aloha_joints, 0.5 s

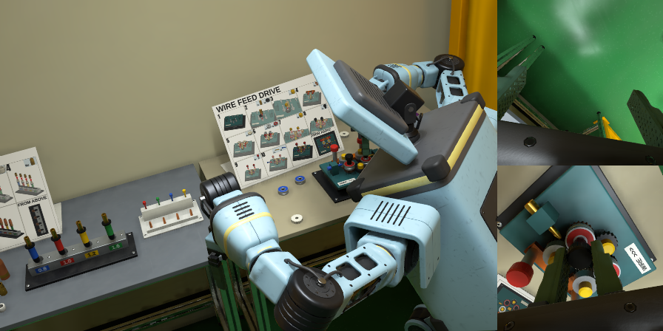R joints 136 74 -94 134 -79 95 -145, 368 -311 121, 0 0 -100, -43 90 0, 24. L joints 28 110 25 115 118 -100 33, 373 421 248, 0 0 -100, 0 100 0, 110. Torso joints 356. Base. Camera -248 1123 1118, 51 -67 -54, -84 -53 -14
[0.486, 1.915, 0.437, 2.015, 2.052, -1.745, 0.573, 1.00, 2.377, 1.284, -1.638, 2.334, -1.382, 1.653, -2.529, 0.22, 0.356, 0.000, 0.000, 0.000]

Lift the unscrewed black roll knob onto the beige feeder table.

[0.487, 1.916, 0.438, 2.013, 2.053, -1.747, 0.572, 1.00, 2.449, 1.141, -1.596, 2.262, -1.278, 1.703, -2.337, 0.00, 0.355, 0.000, 0.000, 0.000]
